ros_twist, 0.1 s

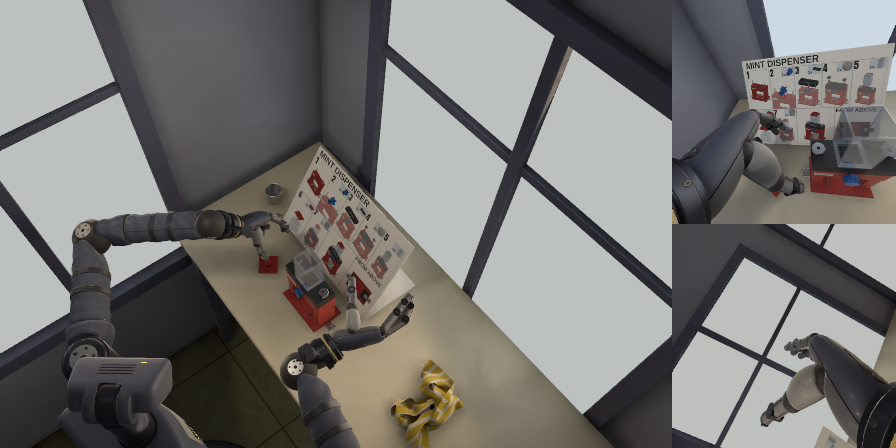R 544 -203 553, 89 39 23, 40 -92 0, 96, tips 15 -12 123, 21 106 124, 4 106 125, -13 107 122, -28 104 102. L 606 193 216, 13 -43 -90, -97 -22 -3, 84, tips 14 3 124, 24 -97 126, 6 -96 125, -10 -40 66, -21 -39 59. Base. Camera 68 -523 1686, 40 36 -84, 67 -74 0

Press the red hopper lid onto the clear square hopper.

right_twist: {linear: {x: 0.000, y: 0.000, z: 0.000}, angular: {x: 0.00, y: 0.00, z: 0.00}}
right_gripper: {position: 0.096}
right_thumb: {thumb_x: 0.000, thumb_y: 0.000, thumb_z: 0.000}
right_index: {index_x: 0.000, index_y: 0.000, index_z: 0.000}
right_middle: {middle_x: 0.000, middle_y: 0.000, middle_z: 0.000}
right_ring: {ring_x: 0.000, ring_y: 0.000, ring_z: 0.000}
right_little: {little_x: 0.000, little_y: 0.000, little_z: 0.000}
left_twist: {linear: {x: -0.022, y: 0.122, z: -0.151}, angular: {x: -0.16, y: -0.08, z: 0.65}}
left_gripper: {position: 0.088}
left_thumb: {thumb_x: 0.005, thumb_y: 0.010, thumb_z: 0.000}
left_index: {index_x: 0.000, index_y: 0.000, index_z: 0.000}
left_middle: {middle_x: 0.000, middle_y: 0.000, middle_z: 0.000}
left_ring: {ring_x: 0.000, ring_y: 0.000, ring_z: 0.000}
left_little: {little_x: 0.000, little_y: 0.000, little_z: 0.000}
cmd_vel: {linear: {x: 0.000, y: 0.000}, angular: {z: 0.00}}
